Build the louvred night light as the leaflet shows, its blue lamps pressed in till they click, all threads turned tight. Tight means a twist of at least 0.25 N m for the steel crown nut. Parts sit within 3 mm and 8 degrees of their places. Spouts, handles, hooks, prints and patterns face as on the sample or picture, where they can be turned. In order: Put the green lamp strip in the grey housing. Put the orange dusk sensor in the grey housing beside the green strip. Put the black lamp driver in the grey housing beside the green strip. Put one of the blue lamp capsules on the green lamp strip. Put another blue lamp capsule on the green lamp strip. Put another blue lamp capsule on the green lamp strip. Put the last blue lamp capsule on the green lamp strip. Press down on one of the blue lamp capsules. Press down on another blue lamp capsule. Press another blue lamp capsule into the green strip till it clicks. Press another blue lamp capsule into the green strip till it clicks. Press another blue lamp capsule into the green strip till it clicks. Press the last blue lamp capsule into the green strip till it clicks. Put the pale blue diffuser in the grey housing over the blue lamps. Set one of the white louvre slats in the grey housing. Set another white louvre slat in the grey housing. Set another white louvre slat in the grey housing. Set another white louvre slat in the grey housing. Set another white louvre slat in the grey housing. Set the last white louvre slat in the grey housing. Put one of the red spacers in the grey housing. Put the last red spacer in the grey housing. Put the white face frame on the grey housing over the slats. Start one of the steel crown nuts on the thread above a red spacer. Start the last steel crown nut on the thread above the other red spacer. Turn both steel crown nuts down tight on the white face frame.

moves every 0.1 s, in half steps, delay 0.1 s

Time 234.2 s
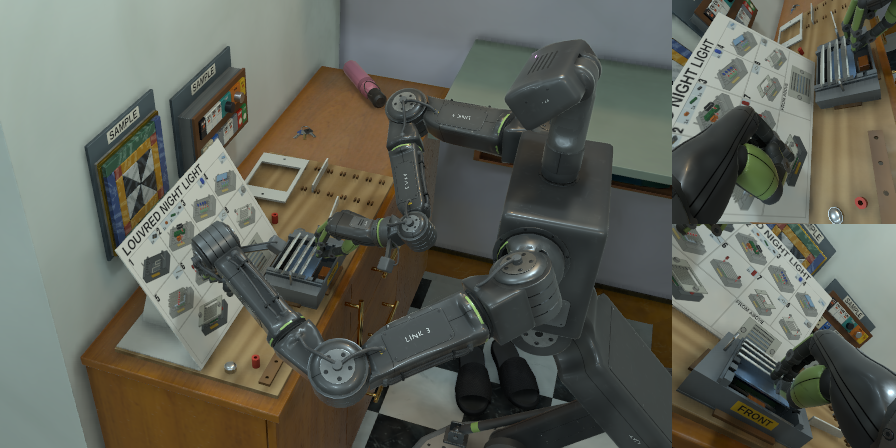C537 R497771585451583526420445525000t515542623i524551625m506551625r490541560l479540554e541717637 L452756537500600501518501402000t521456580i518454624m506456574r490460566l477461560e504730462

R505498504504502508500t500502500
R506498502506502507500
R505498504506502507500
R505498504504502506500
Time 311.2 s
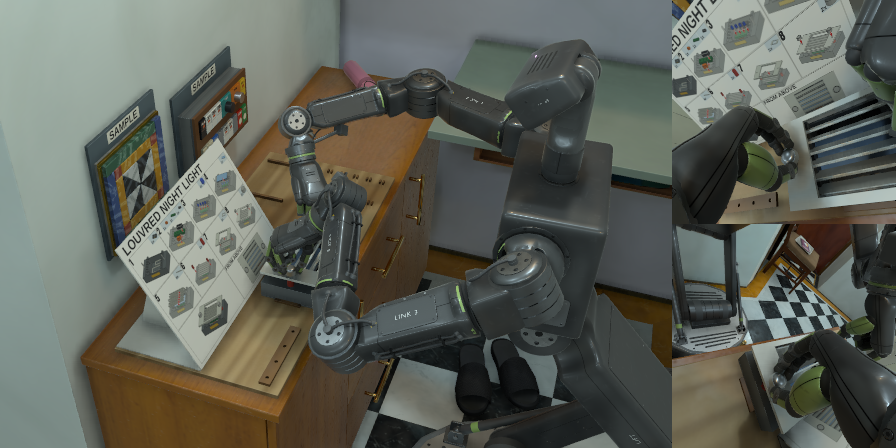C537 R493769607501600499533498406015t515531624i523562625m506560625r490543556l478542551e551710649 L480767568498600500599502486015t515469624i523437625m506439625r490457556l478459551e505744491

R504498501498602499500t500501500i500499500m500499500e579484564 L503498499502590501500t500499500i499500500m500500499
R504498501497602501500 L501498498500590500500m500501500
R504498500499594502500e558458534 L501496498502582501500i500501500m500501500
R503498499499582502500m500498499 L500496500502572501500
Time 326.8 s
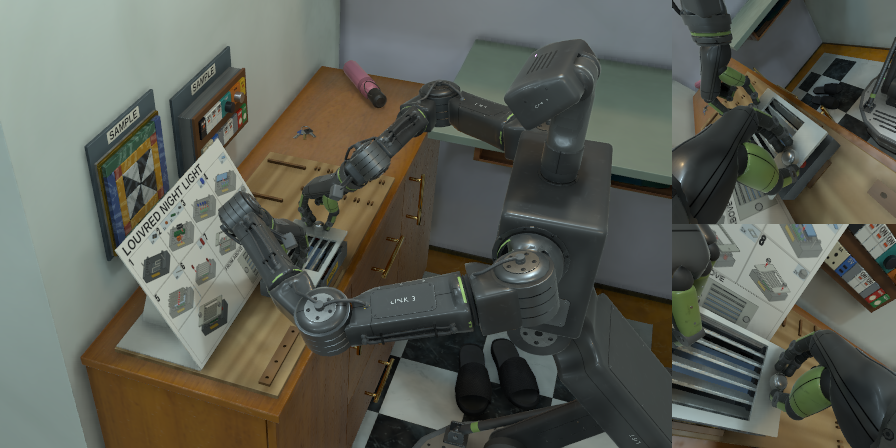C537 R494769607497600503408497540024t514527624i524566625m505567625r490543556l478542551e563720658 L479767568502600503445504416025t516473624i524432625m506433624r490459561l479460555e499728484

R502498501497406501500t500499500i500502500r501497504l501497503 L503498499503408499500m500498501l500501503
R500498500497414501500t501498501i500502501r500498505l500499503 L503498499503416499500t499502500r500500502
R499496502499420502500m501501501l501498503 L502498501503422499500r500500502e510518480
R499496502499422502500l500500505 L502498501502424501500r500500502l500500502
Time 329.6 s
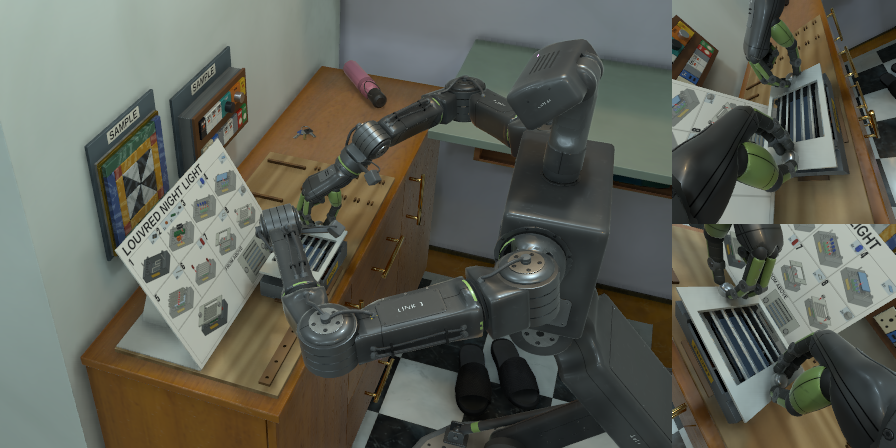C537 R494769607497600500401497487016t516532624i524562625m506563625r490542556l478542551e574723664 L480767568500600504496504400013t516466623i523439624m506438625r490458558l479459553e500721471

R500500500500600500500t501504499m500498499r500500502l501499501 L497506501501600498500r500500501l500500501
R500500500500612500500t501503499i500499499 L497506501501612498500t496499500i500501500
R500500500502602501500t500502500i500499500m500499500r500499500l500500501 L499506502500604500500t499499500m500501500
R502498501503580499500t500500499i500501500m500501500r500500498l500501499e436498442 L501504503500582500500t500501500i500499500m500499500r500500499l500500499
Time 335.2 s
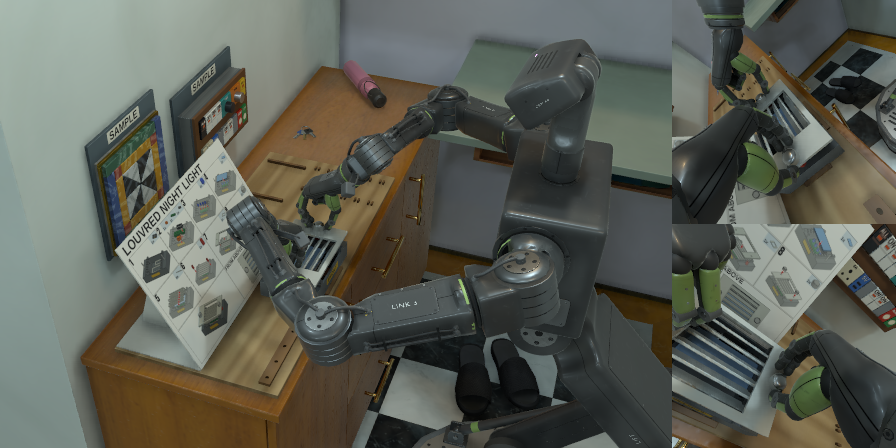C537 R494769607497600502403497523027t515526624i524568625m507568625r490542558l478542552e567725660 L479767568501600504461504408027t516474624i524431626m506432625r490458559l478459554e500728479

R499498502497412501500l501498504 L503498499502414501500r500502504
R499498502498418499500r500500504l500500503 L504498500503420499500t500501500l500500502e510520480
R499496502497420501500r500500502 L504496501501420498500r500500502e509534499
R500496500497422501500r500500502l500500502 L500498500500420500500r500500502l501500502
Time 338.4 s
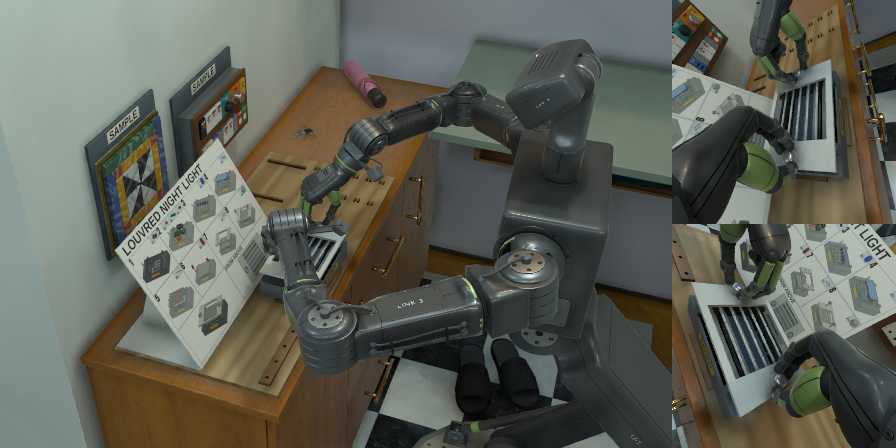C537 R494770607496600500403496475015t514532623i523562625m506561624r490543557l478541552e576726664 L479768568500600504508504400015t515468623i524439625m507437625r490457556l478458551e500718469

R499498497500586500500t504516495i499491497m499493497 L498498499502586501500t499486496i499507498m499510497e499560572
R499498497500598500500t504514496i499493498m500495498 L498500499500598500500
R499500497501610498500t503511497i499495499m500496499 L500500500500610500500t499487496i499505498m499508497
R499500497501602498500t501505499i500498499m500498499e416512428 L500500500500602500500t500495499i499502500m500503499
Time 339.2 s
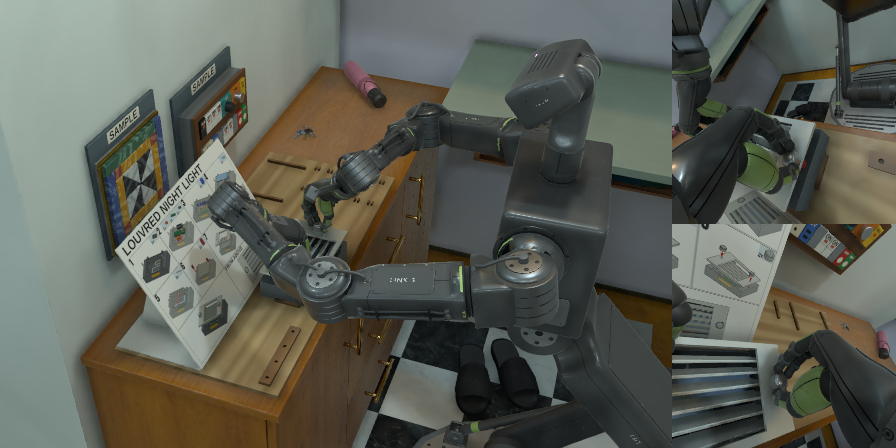C537 R493769607497600504438495579019t512529624i524563625m506563625r489543556l478542551e553729648 L479768568504600503412505453018t517471624i524439625m507437625r490457556l478458551e499723501

R504496500501396498500t503496500r500499503l500499503 L501496496499396502500
R504496501500392500500m500503500r500498506l501498505 L503494497500392500500i500498500m500498500r500502503l501502502
R504496501500400500500t501500500i500501500r500500504l500499503 L505496498502400501500t500501500i500498500r500503504l500501503
R501498503500408500500l500500502 L503498499502408501500i500497500r500501505l501502506
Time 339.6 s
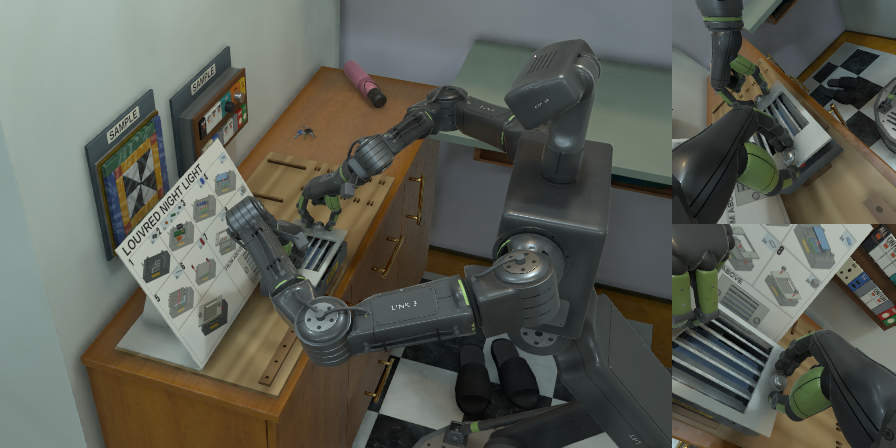C537 R494769607496600501401496516029t515524624i524568625m506568625r490541561l478540555e571724662 L479767568501600503468504405025t516474624i524434625m507432625r490458557l479459552e500728475

R499498502500414500500r500500502l500500502 L502498501503414499500t500502501m500499500r500501503
R499498502500416500500r500500502 L502498501503418499500r500500502l500500503e509512476
R499498502500420500500r500500502 L503498499500420500500r500500502l500500502e508526495
R499498502498422499500r500500502l501500501 L503498499500420500500r500500502l500500502
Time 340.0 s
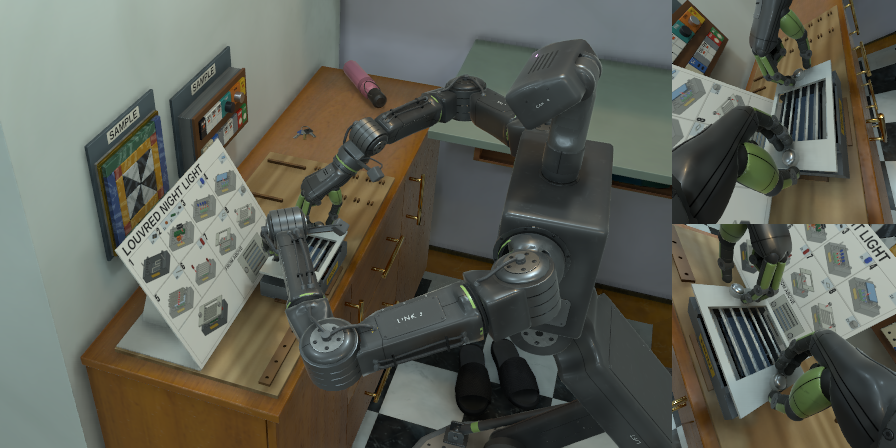C537 R494769607497600500408497461029t515525624i524569625m506569625r490541563l478540557e576721665 L479767568499600504522504403029t515475625i524431625m507431625r490460562l479460557e502729469

R500498500498422499500l501500501 L502496501502420501500r500500502
R500498500500420500500r500499501l501500501 L502498501500418500500r500500502
R501498498500408500500r500499501e447528465 L500498500500408500500r500500502
R501498498500396500500t500504500i500497500m500496500l500499501 L500498500500396500500t500494500i500503501m500505500r500500502
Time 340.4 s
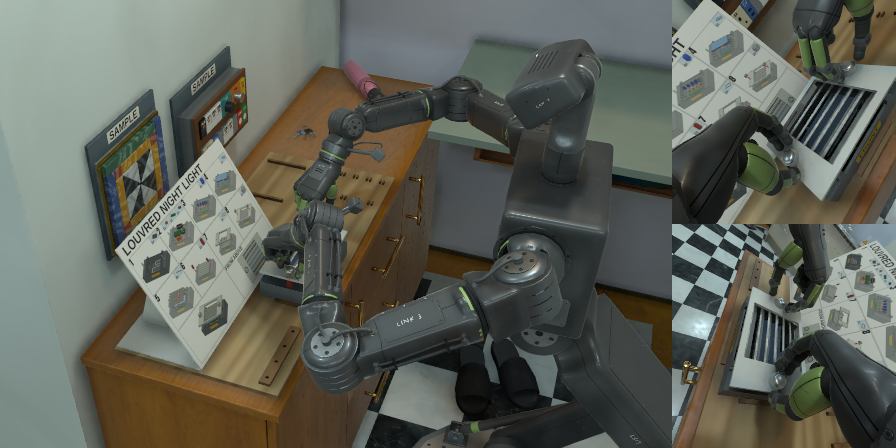C537 R493769608499600498451497413029t515525624i524569625m506569625r490541565l479540559e569724661 L480767568497600503578504438029t515476625i524431625m507431625r490459564l478461559e502734477

R501500496500386500500 L502500501500388500500t500493500
R501498498500384500500i500497500m500496500 L502500501498384499500i500504500m500505500e503506617
R501498496500398500500t500503500i500496500m500497500 L503500499498400499500t500496499m500502499e500480598
R501498496502424501500t500506498i499497499m500497499 L504498500497426501500t501489497i499506499m499506498r500500498l500500499e489438569
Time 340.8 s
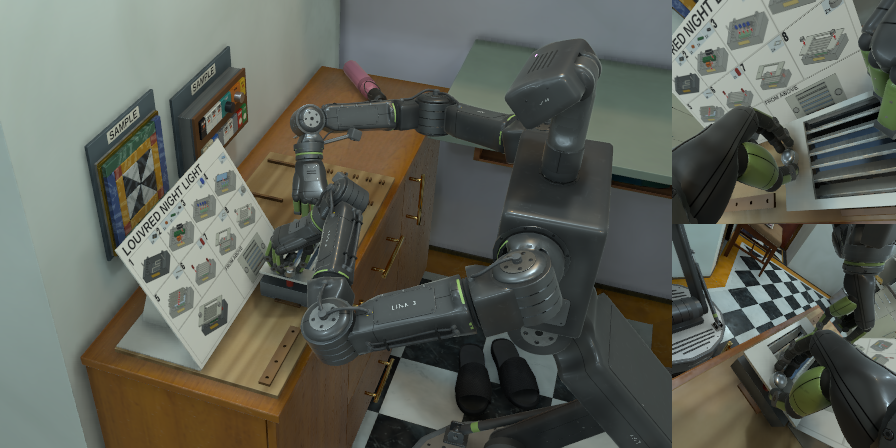C537 R493769608501600496520496402022t515528624i524566625m506565625r490540566l478539560e555725650 L479768568496600501600504504020t515470625i524434626m507435626r490460566l479460559e502736493

R503498499502480501500t500502500i500498500m500498500 L503498497497478501500t502484495i499507498m499508497r500500497l501500497e484436515
R503498499502536501500t500511497i499496499m500495498r500500499l501501499 L500498496500534500500t502486495
R503500499502580501500t502525491i498489497m500489495r500500497l501501498 L500498496500580500500t502488496r500500497
R503498499502606501500t504533485i498485494m499484492l501501497e584510572 L500498496500606500500t501489497m500505499r500500497l500500498e491480394
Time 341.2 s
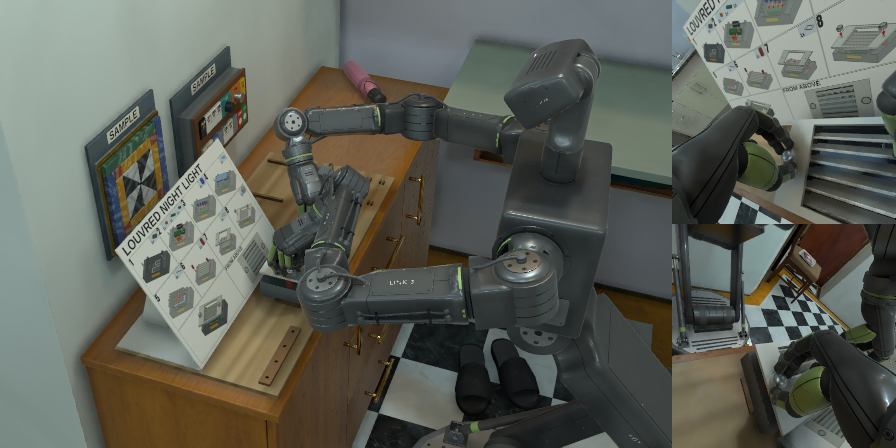C537 R493769608502600496531496405017t515531624i523562625m506563625r490540565l479539559e554726650 L480768568496600500599504515015t516468624i524436625m506438625r490460563l479460557e499726493

R503498499500612500500t504526490i498489496m499488495r500500497 L501498496500612500500t500487496i499507498m500505498l500500498
R503498499500608500500t504527489i498487495m500487494r500500497l501500498 L501498496500610500500t499486496r500500497l500500498
R501496498499600502500l500500498 L501498498500600500500t499487496l500499498
R501496496499590502500t503523491i498488496m500488495r500500497l500500498e549482529 L501498498501590498500t499489497i499506499r500499497l500499498e508484443
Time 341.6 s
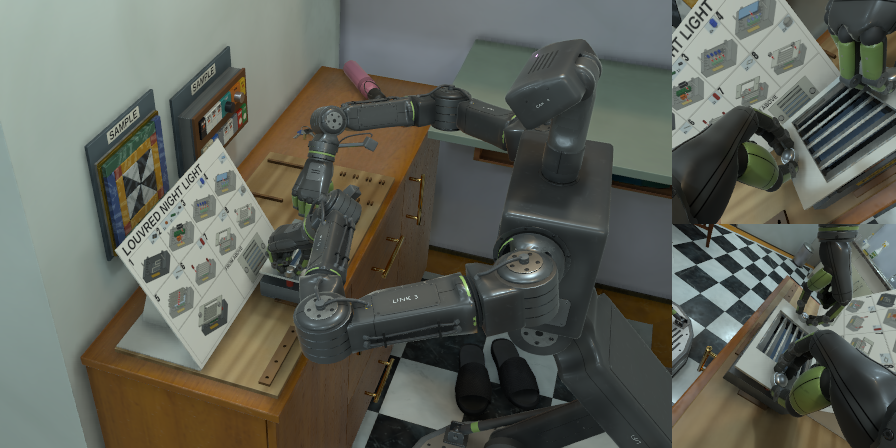C537 R493770608499600498462497407014t515533623i524562624m505562624r490540562l479540556e568726660 L480768568496600502585504448015t516467624i524436625m505438625r490460560l479460555e499723477

R501496496497582501500t503519493i498491497m500491496l500500498 L501498498501584498500t499490497l500499498
R501496496497580501500t502516495i498493498m500492497r500501497l500501498 L499498497503580499500t499492498i499505499m501504499r500499498l500499498
R501498496498578499500t502513496i499494499m500494498l500501498e506508502 L499498497502578501500
R501498498500578500500t502511497i499495499m500495498r500501498l500501498 L500498500502578501500t499493498i499504499m501503499r499499499l500499499
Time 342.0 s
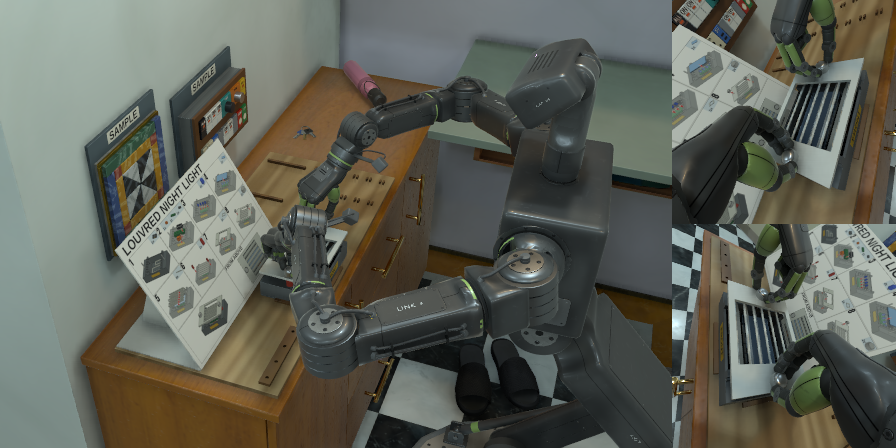C537 R494770607497600499415496447014t515532623i524562624m506562624r490540559l478540554e576723665 L479768568499600503538504407016t515468624i524437625m506437625r490459557l478459552e500720468

R499498497500582500500t502509498i499496499m500496499r500501498l500501498 L500498500500580500500t499495499i500502499m500502499
R499498497500586500500t503507498 L500498500500584500500t499496499m500501500r500499501l501501501e496538552
R501498498500590500500i499497499r500501499 L500498500500590500500t499498499i500501499m501500500r500500503l501501503e500556575
R499498497501600498500t503507498m500497498r500501499 L503500499500600500500m501500500r500501504l501501503
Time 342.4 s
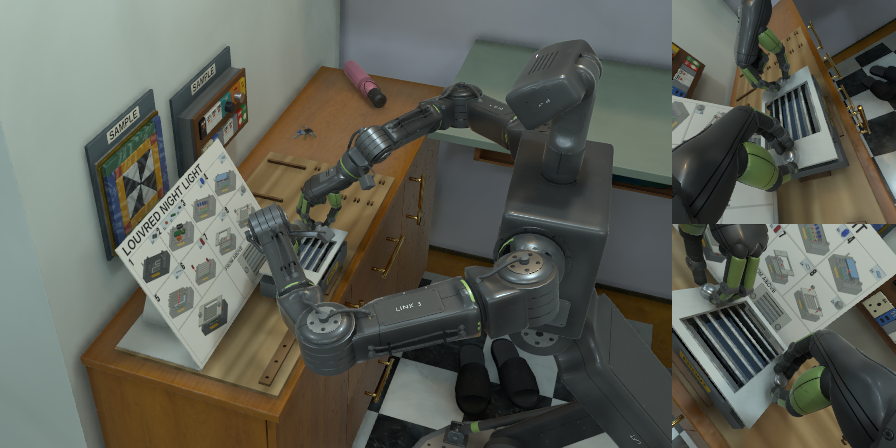C537 R494770607496600501401496511016t515531624i524562625m506562625r490542557l478542551e569727660 L479768568501600504472504404017t515469624i524436625m506437625r490458557l478459552e500727478

R499498497501612498500t502506499i500498500m500497499 L503500499500612500500m500500499r500500502
R501498498500604500500t501503500i500499500m500499500 L504498500500602500500t500499500i500501500m499500500r500500499l500500499
R501498498502582501500t500500499i500501500m500501500r500499500e436500442 L504498500500580500500t500500501i500499500
R501498498503548499500t501498500i500503500m500503500 L504498500499548502500t500502500i500497500m500497500
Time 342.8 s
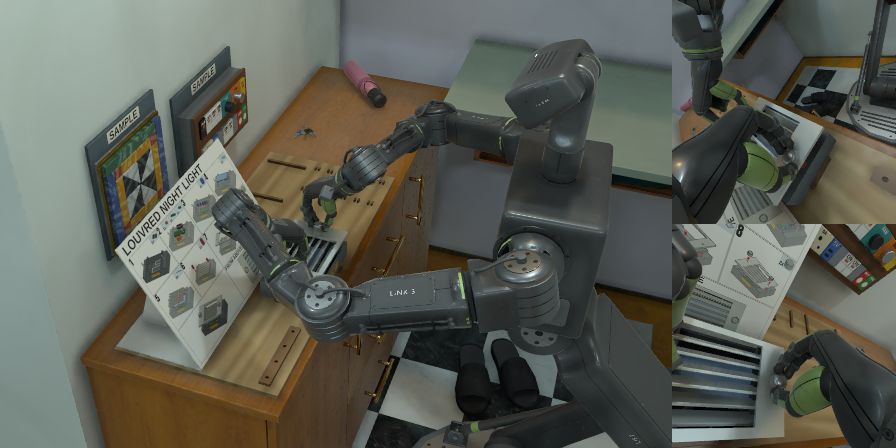C537 R493769607497600503428496570017t514530624i524562625m506562625r490542556l478542551e557732650 L479768568504600503419505441018t515470624i524436625m506437625r490458560l479459554e499726496

R503498499503520497500t501496500i500505500m500505500e481488487 L503498499497520501500t500504500i500494500m500495500r500500499l500500499
Li500497500m500495500
Rm500503500r500500501l500500501
R501500498500498500500t500498500i500502500m500502500r500499504 Lt500502500i500500501r500500502l501501502
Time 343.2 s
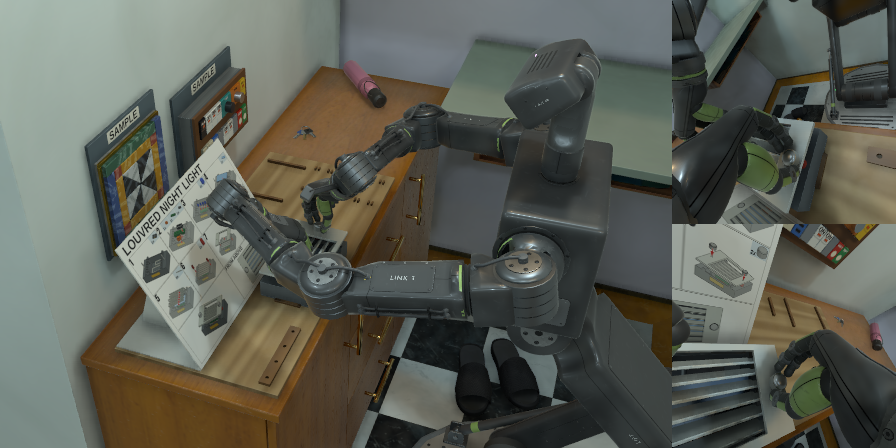C537 R493769607498600505445495583025t515527624i524566625m506567625r490541556l478542551e551729646 L479768568505600502408505460026t515474625i524432625m506433625r490459558l478459552e500723504

R501498498500478500500e510476519 L501498498499478502500r500500504l501501504
R503496499500450500500r500499504l500500501e530462541 L501498498500450500500i500499500m500499500r500501503l500501503
R502496501501420498500r500500502l500500501 L501496496502420501500r500500502
R503496499501396498500r500500502l501497503 L501496496502396501500r500500502l500500502
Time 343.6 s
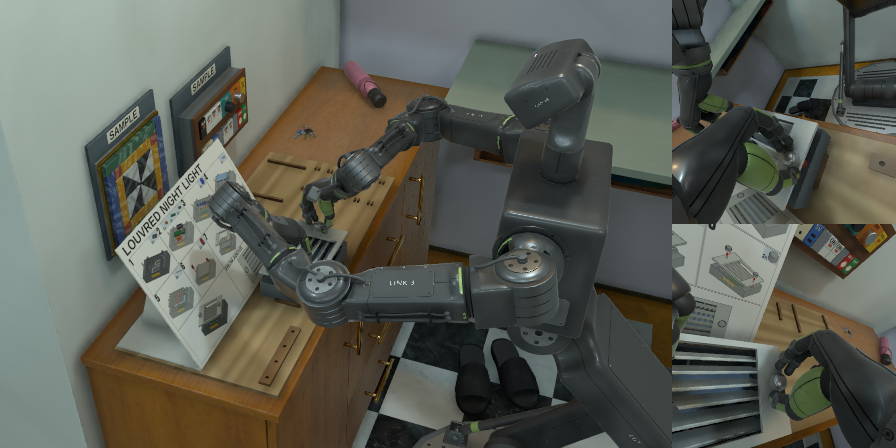C537 R493769607497600504432495573028t515525624i524568625m506569625r490540560l478542552e554725650 L479768568504600502417504445028t515475625i524432626m506431625r490459561l479460555e499725498

R504496501500392500500r500500502l501499503 L503496497502392501500r500500502
R504494501499400502500 L505496498502400501500r500500502e510504410
R502496501497406501500i500501500r500500502l500500502 L504496500502408501500r500500502l500500502
R499498502498414499500r500500502 L503498499503414499500r500500502
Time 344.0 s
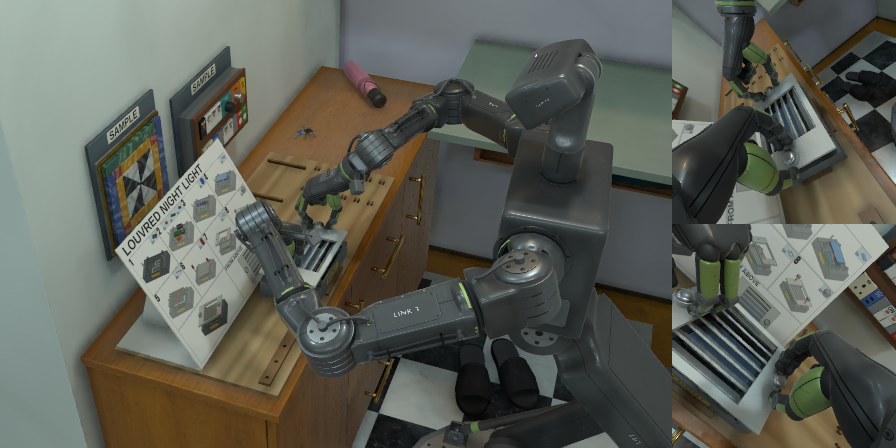C537 R494769607497600502400497507028t514525624i524568625m506569625r490540563l478540555e570722662 L479767568500600504476504403029t515475625i524431625m506431625r490459563l478460557e501729476

R499498502500420500500r500500502l500500502 L503498499503420499500e511524481
R499496502499422502500r500500502l500500502 L503498499501422498500r500501501l501500501
R500496500497422501500 L503498499501422498500r500501501
R500496500499424502500 L502496501500422500500
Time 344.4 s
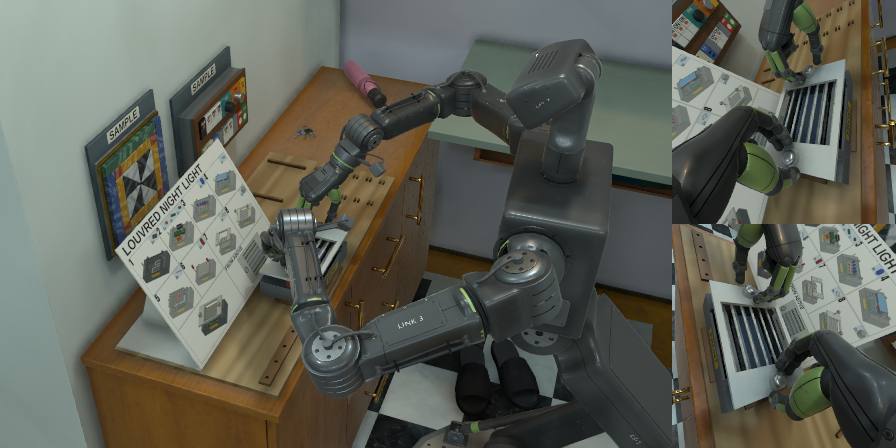C537 R494769607498600499414497449029t514525624i524569625m506569625r490540565l478540557e576719665 L479767568499600504535504406029t515475625i524431625m506431625r490459565l478461559e503732469

R501498498500420500500l501499502e467528479 L502498501500420500500
R500498500500408500500e448544463 L502500501500408500500
R501500498500396500500t501503500i500497500m501497500 L502500501500398500500t500496500i500502500m500503500
R501500496500388500500t501504500i500496500m501495500 L500498500499388502500t500494500i500504500m500504500
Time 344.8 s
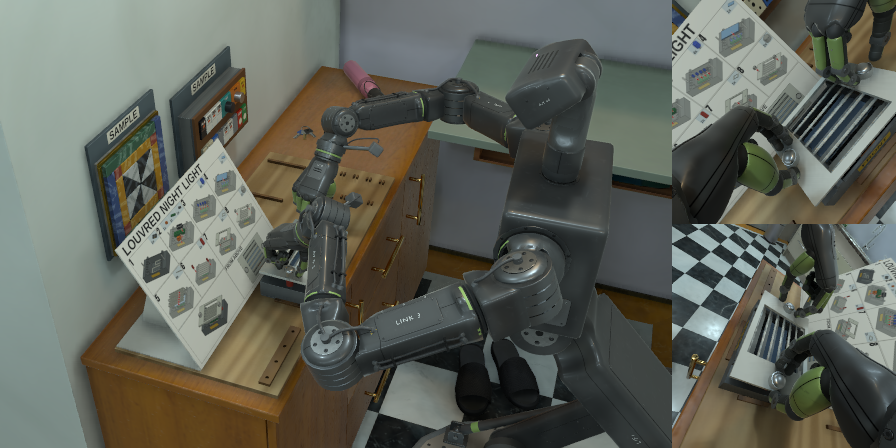C537 R493769608499600497467497406029t514525624i524569625m506569625r490540566l479539560e565726658 L479767568497600503587504452029t515475625i524431625m506431625r490460566l479461559e502735481

R501498496500384500500i500496500 L500500500498384499500m500504500e503510617
R501498496500398500500t500503500i500496500m500496500 L503500499498398499500i500504500m500504500e500482603
R501498498502422501500t500506499m499497499l500500499 L503500499497422501500t500497499i499500500m500501500e488436572
R501498498502474501500t502520494i499491497m499491496r500500498l500500498 L501498498499472502500t501487496i499504499m500505498r500500498l500500498e480418520
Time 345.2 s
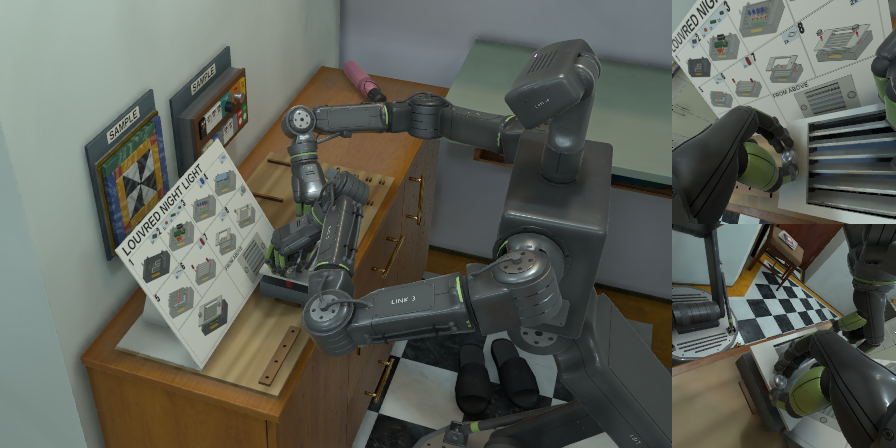C537 R493769608502600495542495409020t515529624i524564625m507563625r490540566l479539560e548724644 L479768569496600500597504526020t515471625i524436625m506436625r490460566l479461559e501731501

R503498499503528499500t503530487i498486494m499486493r500500497l501500497 L501496496500528500500t502477492i499509497m500509496r500500497
R504498500502576501500t503527489i498486495 L502496494501576498500t503474490i499511497m500511495l500500497
R504498500502604501500t504528488i497485495m500487494r500500497l501500497e585510575 L500498494498604499500t502474490i499511497m499512495r500500497e492484397
R505496498502614501500t504526490i497486496m500487495r500500497 L500498494500614500500t501476491i498510497r500500497l501499498
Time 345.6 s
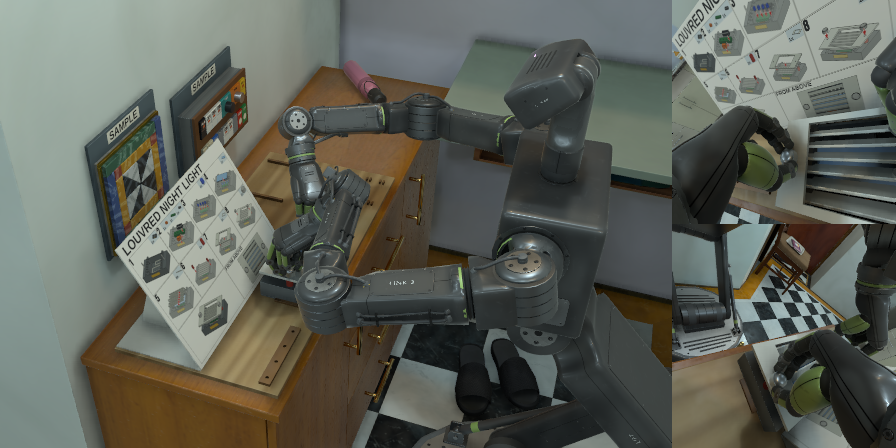C537 R493770608501600496525496403014t514533623i524563624m506561624r491540563l479539557e554726649 L480768569496600500600504508014t516467624i523438624m506436624r490460563l479461557e499724494

R503498497500610500500t504523491i498488496m499489496l500500497 L498498495500612500500t500479492i499508497m500511496l501499498e506484398
R503498499497602501500t504518494i499491497m499491497r500500497 L498498495502602501500t499483494i499507498m500508498r500500497l501499498
R503498499499592502500t504513496i499494498m499494498l500500498 L498498495502592501500t499487495i499505498m500506498l500500498
R501498496500584500500t503508498i499496499m500496499r499501497l500501498 L497498497500584500500t498490497i499503499m500505498r500500497l500500498
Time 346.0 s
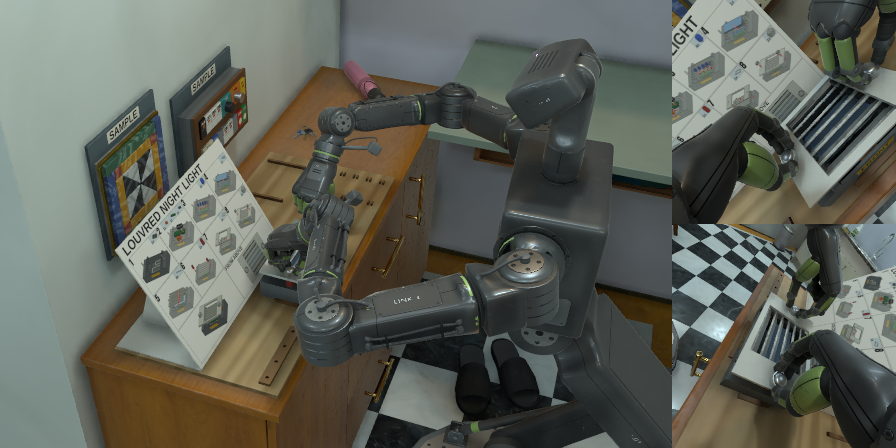C537 R493770608499600497448497414014t514532624i524563625m506561624r491540560l479539554e571725662 L480768568497600502576504435014t517467624i524438624m506437625r491460560l479460555e499721473

R501498496500578500500t502505499i499497499m500498499 L496498499502580501500t498493498i500502500m500504499l500500498
R501498496499576502500t502504499i499498499 L496498499502578501500r499499498
R501498496499576502500i499497499m500499499r500502499l500501499 L496498499502578501500l500499498
R501498498498578499500t502507498i499496499m500497499 L498498499502578501500t497493498i499501499m500503499
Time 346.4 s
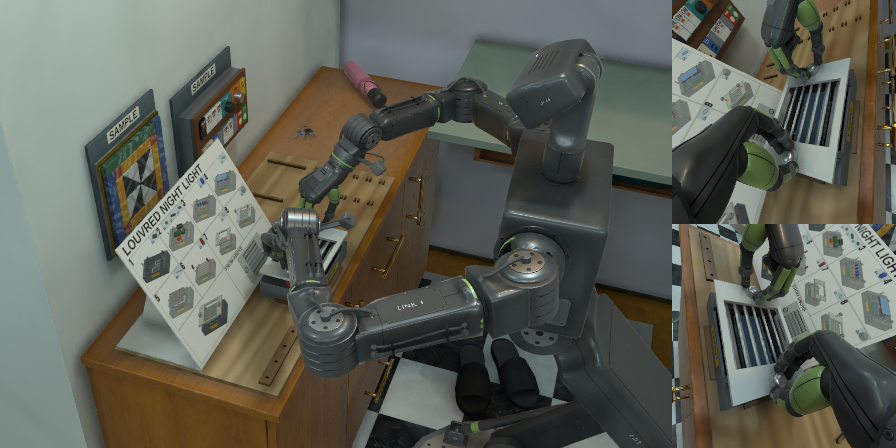C537 R494770607497600499410497457016t515531624i524563625m506562625r490541557l479540552e576723665 L480768568499600503527503404016t516468624i524437625m506437625r490460558l479460552e500719468

R501498498498582499500t503512497i499494499m500495499l500501500 L498498499502582501500t497495498m501502499r500498499e497536542
R499498497500586500500t503517494i499491497m500492497l500501500 L497498501502586501500t497497499i500500499m501501499r500498500l500500501e497550565
R499498497502594501500r500501499 L497498501503596499500t497495499i500501500m500502499r500499501e498544591
R499498497500608500500t504516495i499492498l500501499 L497498501501608498500t497490497i500503499m500504498
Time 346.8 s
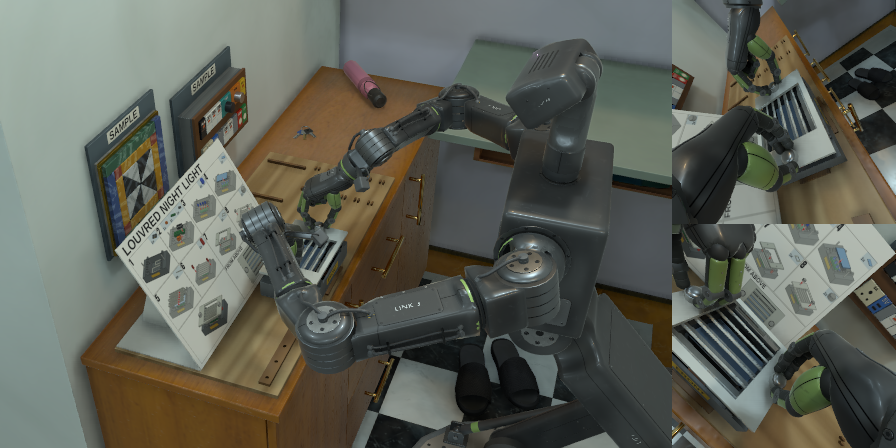C537 R494770607497600501401497515015t514531624i523562625m506561625r490542557l478541552e570727661 L479768568501600503469503405017t517469624i523437624m506437625r490458556l478459551e500725477

R499498497500606500500t503508498i499497499m500497499 L501498503501606498500t498495499i500502500m500502500
R501498498503588499500t502500500i500501500m500500501r500499501l500499500e428510435 L504498501503590499500t502501500i500501499m500499500r500500499l500500499
R501498496503560499500t503499500i500504500m500502500r500499501l500499501e450492456 L504498500502560501500t501503500i500498500m500497501
R501498496503528499500t503497500i500506500m500504499 L505498498500528500500t499505500i500496500m500494501
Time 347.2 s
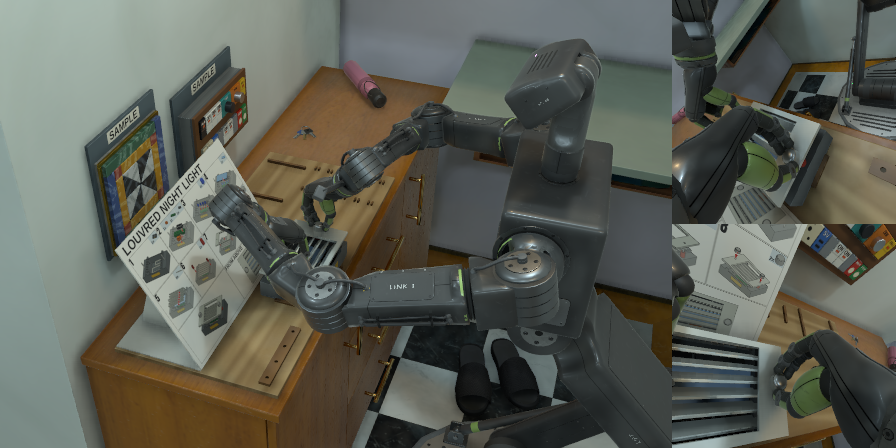C537 R493769607497600503435496576017t511529624i523561624m506562625r490543556l478542551e555731648 L479768568504600502414505449016t517469624i524436625m506438625r490458557l478459552e499725500

R501498498501508498500t503497500i500505500m500504499 L503498499500508500500i500497500
L503498499i499500500m500497500
R503498499m500503500r500500501l501500501 Lt499502500i500499500r500500503l501501503
R503498499500486500500i500501501m500502501r500500503l500500503e506482513 L503498499500488500500t499502500m500499500r500501504
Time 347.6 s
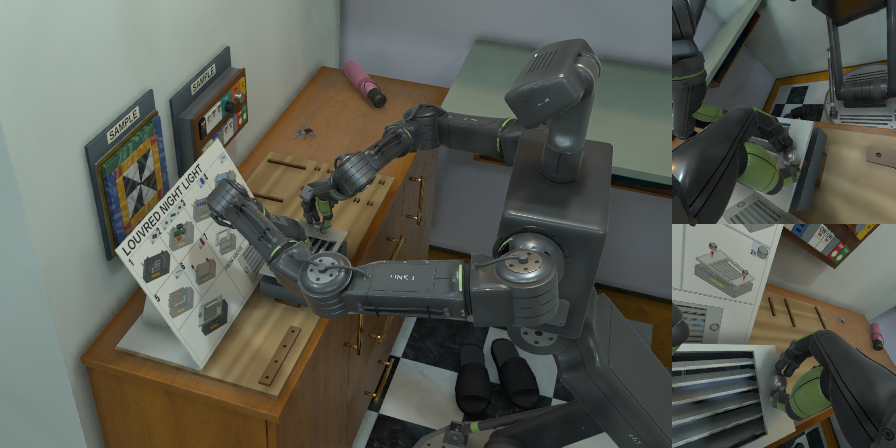C537 R493769607498600504445495583025t514526624i523567624m506566625r490542557l478541552e552730646 L479768568504600502408505460025t517473624i523433625m506432625r490458557l478459551e500723504

R501498498500462500500i500501501m500502501r500499503l500500503e519466530 L501498498500466500500i500498501r500503505l501502504
R503496499500436500500t500499501l500499503 L501498496502438501500t499501500r500501506l500501504
R504494500500410500500r500500502 L503496497502416501500l500501504e498524397
R504494500500394500500r500500502l500500502 L503494497500402500500r500499503l500500504
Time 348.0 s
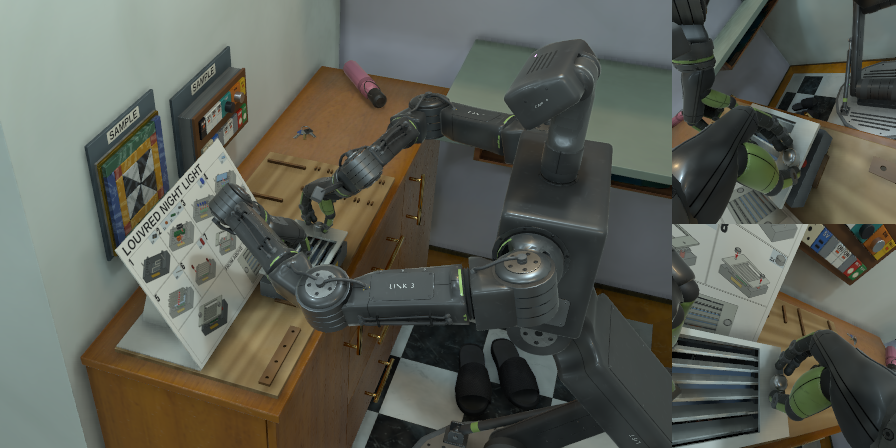C537 R493769607498600503426496567028t515526624i524568625m506568625r490541560l478541555e556725652 L479768568503600503421504439028t516475624i523432625m506431625r490460562l479461556e499726495

R504496501500390500500l501500502 L503496499500398500500r500500502l500500502
R502498501500396500500r500500502 L503498499502402501500
R499498502499406502500r500500502 L503498499503414499500
R499496502499414502500i500501500l500500501 L504498500503422499500t500496500i501504500m500504500
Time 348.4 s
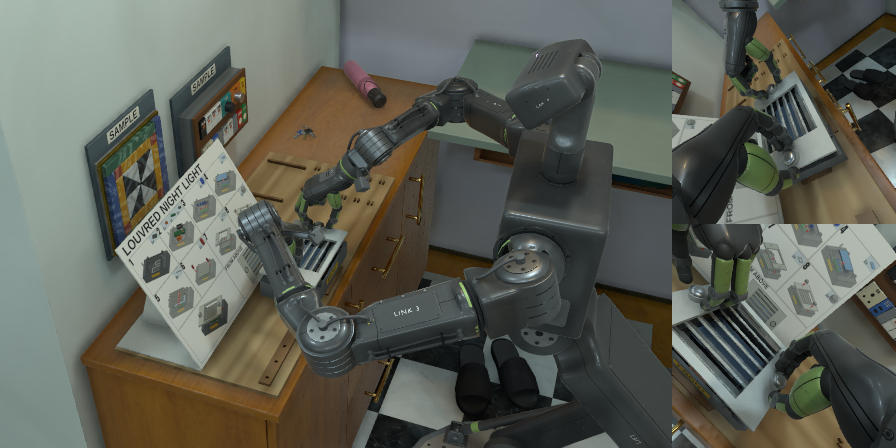C537 R494769607498600501401498488028t515525625i523568625m506568625r490541563l479540557e574721664 L479767568500600504488504401028t515475624i523432626m506431625r490460566l478461559e501728472

R499496502499420502500r500500502e512480509 L504498500503436499500t500495500i501506500m500505500
R500496500497424501500l500499501 L503498499502450501500i500506500m500505500
R500496500498424499500 L501500498500460500500t500496500i500505500m500505500
R498498499500420500500r500499501e470524482 L501500498500474500500t500497499i499502499m500502499l501500500
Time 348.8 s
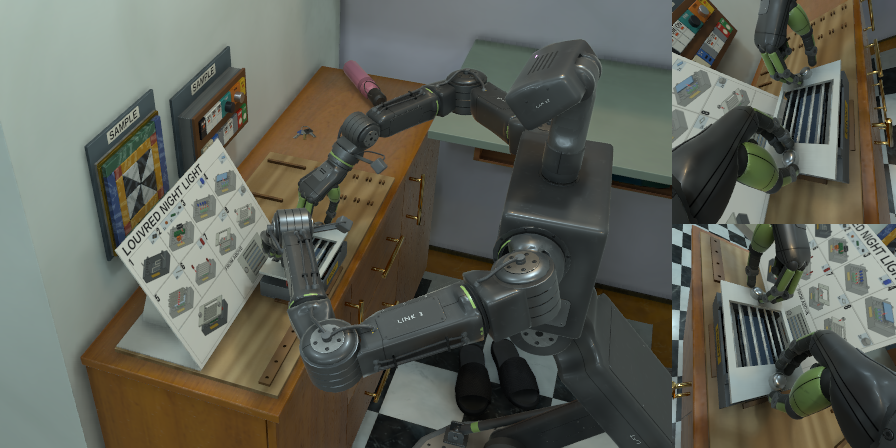C537 R494769608497600498420497441029t515525625i524569626m506568625r490541565l478540558e575718665 L479767568499600505528505404020t515471624i524437626m506436625r490460566l478461559e502728469

R499498497499414502500l500500501e454544468 Lt501483495i499508497m500507497r500500498l501500499
R501498498500406500500 Lt503471489i498513495m499512494r500500497l501500497
R501498498500398500500 Lt504467485i498516494m499515493
R501498496500402500500t500506500i500495500m500495500 Lt504466484i497516494m499515493r500500497l501500497
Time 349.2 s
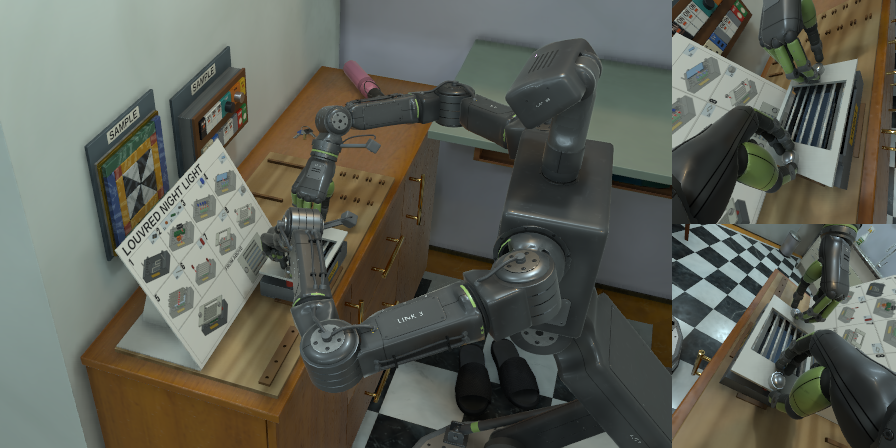C537 R493769608499600497470497405029t515525625i524569626m506568625r490540566l478539559e566724659 L479768568498600504538505408014t515469624i524440625m506438625r490460564l479461558e502728468

R501498496500418500500 Lt503473488i497512495m500512494r500500497
R500500500500444500500t500506500i500494500m500494500 Lt502479491i498508496m500511494l500500498
R500502500502472501500t500502500i500499500m500499500 Li498509496r500500497l500500498
Rt501511497i500496499m500496498r500500499l501500499 Lt502482493i498508497m500510495l500500498
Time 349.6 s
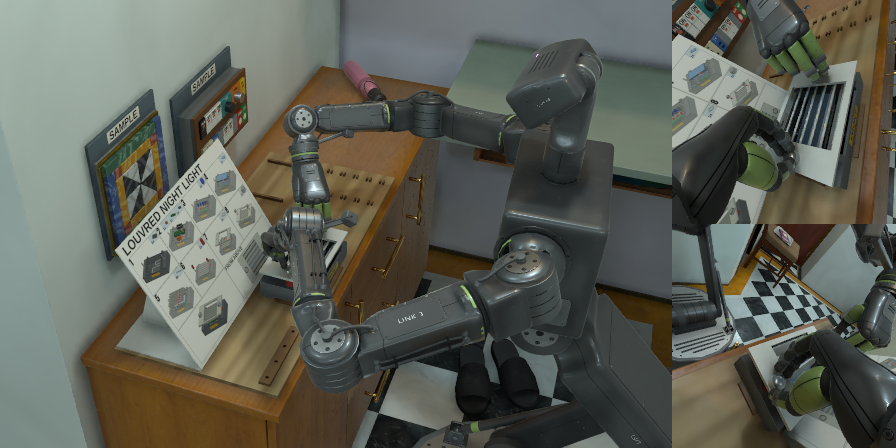C537 R493769607502600496528495404020t515529625i524564626m506564626r490540566l478539559e553725649 L480767568498600505538505408006t516462622i523443624m505439625r490460561l479461555e502727468

Rt502521492i499491497m500492496r500500497l501500497 Lt502485494i498506498m500508496r500499497l500499498
Rt502522492 L500506500500506500500t502487495i499505498m501507496
Rt503524491i498489496m499490496r500500497 L498506499500518500500t501489496m501506497l500499499
Rt504529488i498486495m499488495r500500497l500500498 L498506499500534500500t501490496i499504498r499499499l500499499
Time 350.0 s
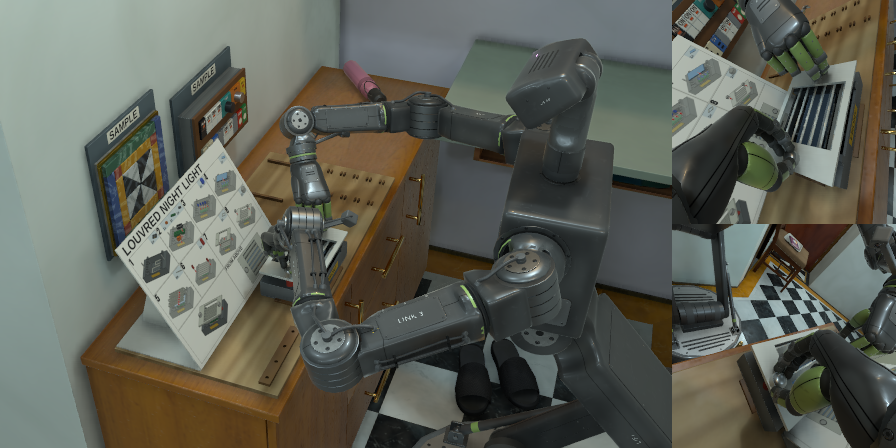C537 R493769608502600497531496405015t515532624i524563625m506562624r491540563l479539557e552724648 L480767568498600505537505407007t516463622i523443624m505439625r491459558l479460552e502727468

Rt504532485i497484494m499486493l501500498 L500506500498548499500t500488496
Rm500487494r500500497l501501498 L500506500498556499500t500485495i499506498m500508497l500499499
Rt504530486i497486494m500488494r499500497l500501498 L500506500500560500500t500482492i499509497m500510495r500499499
Rt504529488i498486495l500500498 L500506500502562501500t500480492
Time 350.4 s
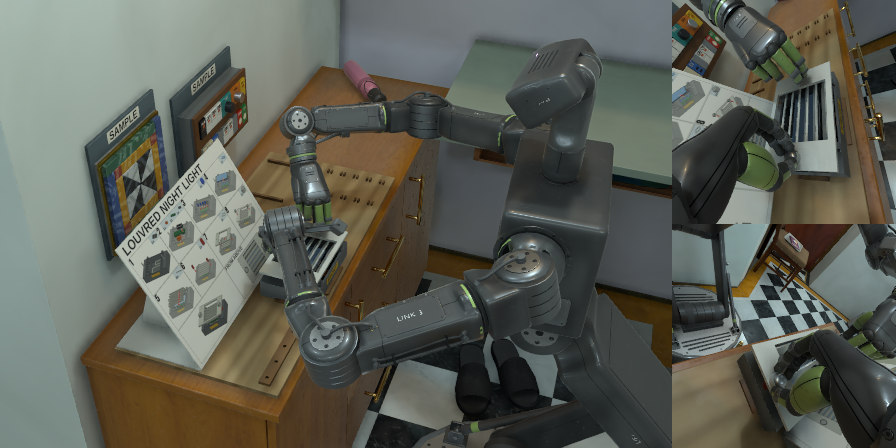C537 R493769608502600497531496405014t514533624i523563625m506561624r491540560l479540555e552724648 L479767568500600504507504400007t518463622i523442624m506439624r490459557l478459552e501727470

Rt504527489i499487495m499489495r500501498l500500498 L502506501500562500500t499481492r500499499
Rt504526489m499490495r500501498l500501498 L501506503500560500500t498483493i498508497r500499499
Rt503524490i498488496m499491496 L501506503500560500500t498485494m500508496
Rt503523491i498489496r500501499 L502506501500562500500t497487495i498506498m500507497
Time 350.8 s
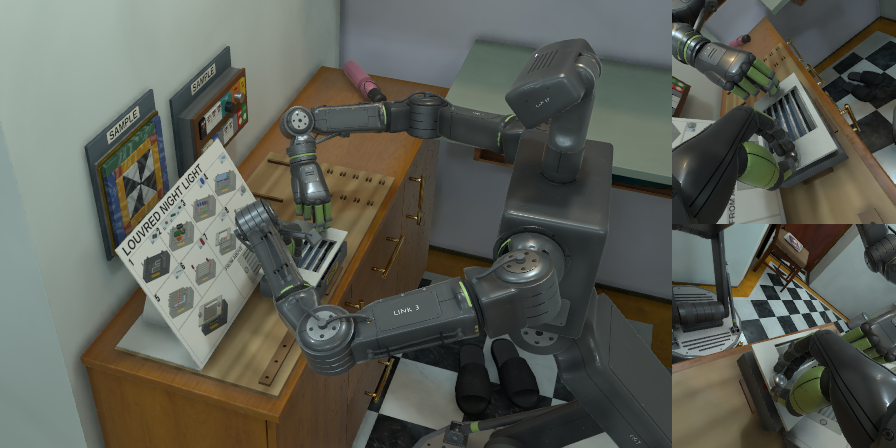C537 R493769608502600497531496405014t515532624i524562625m506561624r490541557l479540552e552724648 L479767568501600504464504407006t520462622i524442624m506440624r490458556l478458551e500728479

Rm500492496l500501499 L504506501500562500500t496488495m500506497
Rm500491496r500502499 L504506501500556500500t496489496i499506498m500505497
L504506501500546500500
Rt504525490i497487496m500490496 L504506500500532500500
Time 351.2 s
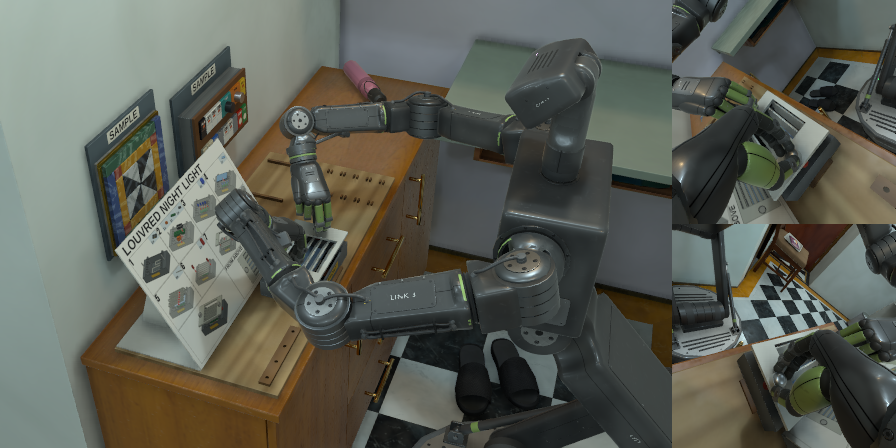C537 R493770608502600497531496405014t515532624i524563625m506561624r490542556l478542551e552724648 L478767569503600503427504432006t523462622i523441624m506441624r490457556l478458551e499726494

L504506500501518498500t494487495i499507498m500505498
Rt504526489i498487495m499489495 Lt494486494i499508497m500505497
Lt494485494m500506497
L503506497502502501500
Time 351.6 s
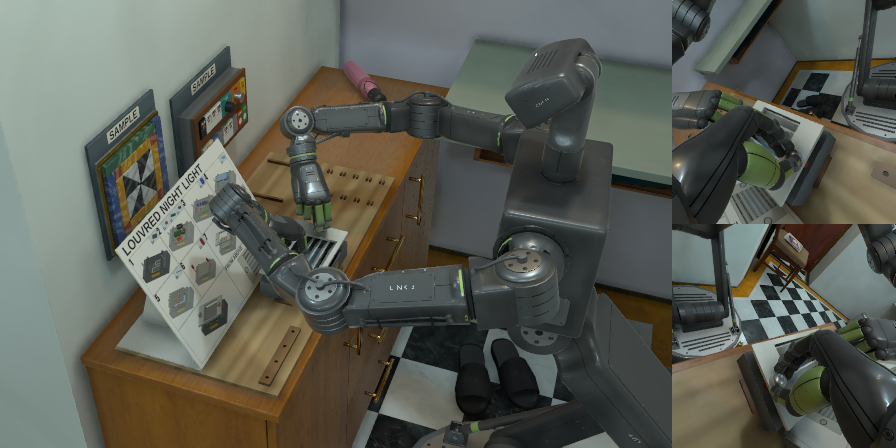C537 R493769608502600497531496405014t515533624i523563625m506561624r490543556l478542551e552724648 L479767569504600502420505440006t524463622i523441624m506441623r490457556l478458551e499725497

R501498498 Lt494484494
Rt504527489i497486495
L505506498t495486495i499507498m500505498r500500501
L506508496500498500500t493496498i500501499m500499499r500502502l500500502
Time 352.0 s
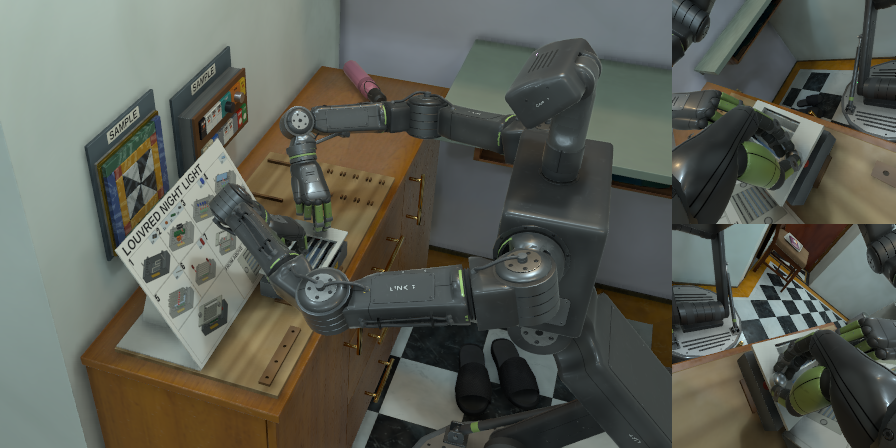C537 R493770608502600497531496405014t515533624i524563625m505561624r490543556l478542551e552725648 L479767569503600503420504440006t524462622i523441624m506441623r490457556l478458551e499725496

L506508496500488500500t492508501i500493501m501492501r500502506l501502507
L506508496500466500500t492513502i501490501m501490502l501502505e499512457
L505506498502440501500t492514503i501489502m501490502l500501503e501516428
L501504496503414499500t492515503i500495501m500495501r500500502l500500502
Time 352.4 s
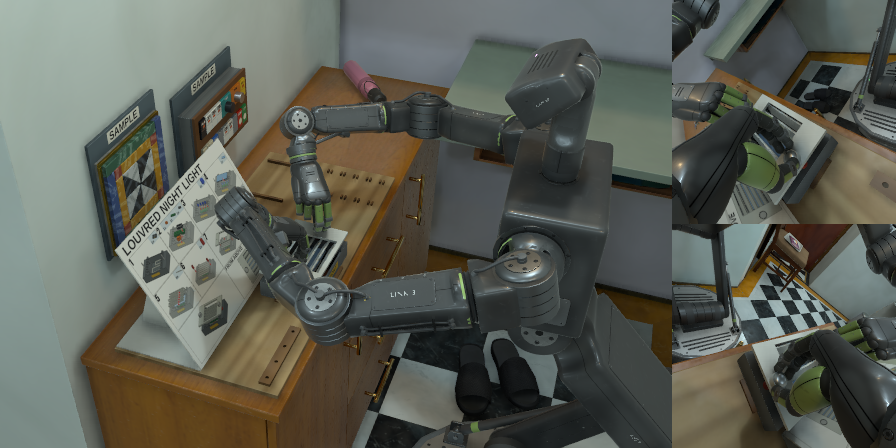C537 R493770608502600497531496405014t515533624i524563625m505561624r490543556l478542551e552725648 L479767568502600502432503427020t519469623i524434625m506433625r490459562l479460556e499726492

L501496496503404499500t496507501i500499500m500499500r500500502
L503494497503406499500t500501500r500500502
L504496500502414501500t502491500i500505500m500505500r500500503l500501502e508490443
L504498500502424501500t502492500
